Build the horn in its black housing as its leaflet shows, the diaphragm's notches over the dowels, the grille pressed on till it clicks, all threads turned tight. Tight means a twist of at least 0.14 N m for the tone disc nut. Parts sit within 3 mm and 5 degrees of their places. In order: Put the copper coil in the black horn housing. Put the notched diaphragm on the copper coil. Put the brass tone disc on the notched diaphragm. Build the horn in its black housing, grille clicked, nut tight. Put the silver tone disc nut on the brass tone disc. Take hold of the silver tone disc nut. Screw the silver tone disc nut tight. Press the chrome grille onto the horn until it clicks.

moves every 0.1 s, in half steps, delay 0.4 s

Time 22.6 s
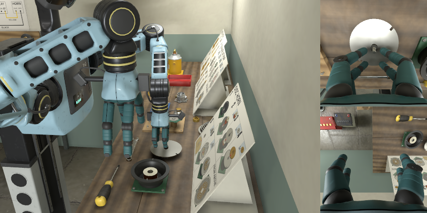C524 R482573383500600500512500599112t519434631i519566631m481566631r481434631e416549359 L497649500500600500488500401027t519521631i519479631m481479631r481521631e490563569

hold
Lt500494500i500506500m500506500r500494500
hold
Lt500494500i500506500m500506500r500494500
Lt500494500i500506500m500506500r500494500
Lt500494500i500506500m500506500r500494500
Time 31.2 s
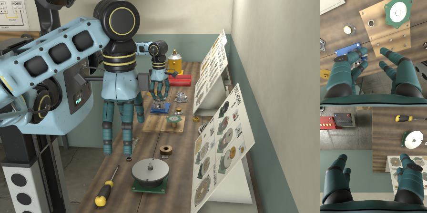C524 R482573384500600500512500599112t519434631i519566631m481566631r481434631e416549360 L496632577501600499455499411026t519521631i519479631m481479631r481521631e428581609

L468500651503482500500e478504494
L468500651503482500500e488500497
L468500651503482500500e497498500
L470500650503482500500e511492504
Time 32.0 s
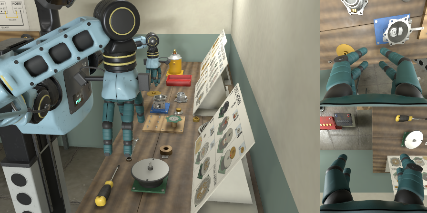C524 R482573384500600500512500599112t519434631i519566631m481566631r481434631e416549360 L488632625500600498474499404026t519521631i519479631m481479631r481521631e414587607

L480570594506484501500e538492506
L486580557506486501500
L491572527504490499500
L493554511504492499500
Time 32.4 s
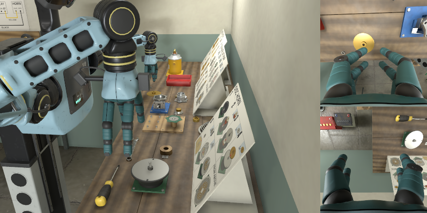C524 R482573384500600500512500599112t519434631i519566631m481566631r481434631e416549359 L484635648500600498484498401026t519521631i519479631m481479631r481521631e418585608

L494532505
hold
hold
hold
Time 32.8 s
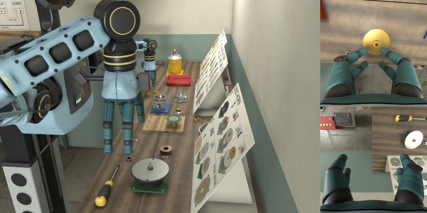C524 R482573384500600500512500599112t519434631i519566631m481566631r481434631e416549360 L482647658500600499491499400026t519521631i519479631m481479631r481521631e424584609

hold
hold
hold
L499498498
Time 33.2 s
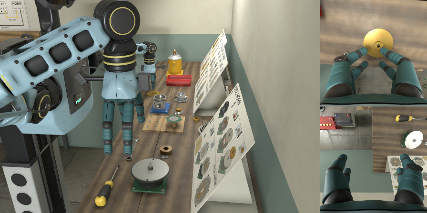C524 R482573384500600500512500599112t519434631i519566631m481566631r481434631e416549360 L481650658500600500493500400026t519521631i519479631m481479631r481521631e424584609

L499498496
L501498494
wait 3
Lt500505500i500495500m500495500r500505500
L498502497
L497506492
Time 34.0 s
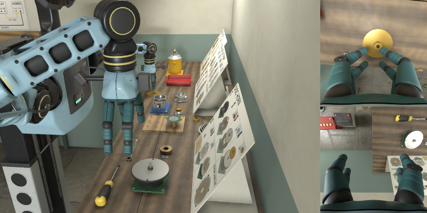C524 R482573384500600500512500599112t519434631i519566631m481566631r481434631e416549360 L482650658500600500493500400026t519521631i519479631m481479631r481521631e424584609

L495510491
L497510490
L497510490
L498510491
L498510491
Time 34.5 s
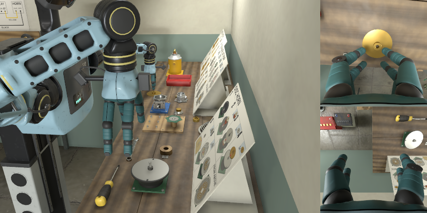C524 R482573384500600500512500599112t519434631i519566631m481566631r481434631e416549360 L482650657500600500493500400035t519526631i519474631m481475631r481525631e424584609

L498510491
L497510492
L498512494
L498512497
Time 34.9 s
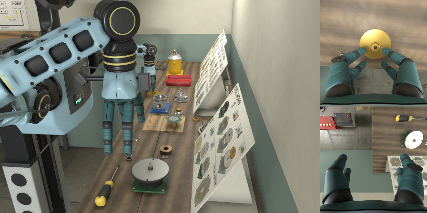C524 R482573384500600500512500599112t519434631i519566631m481566631r481434631e416549360 L482652656500600500493500400036t519526631i519474631m481474631r481526631e423584609

L499512498
L497512500
L497514500e500508497
L499514498
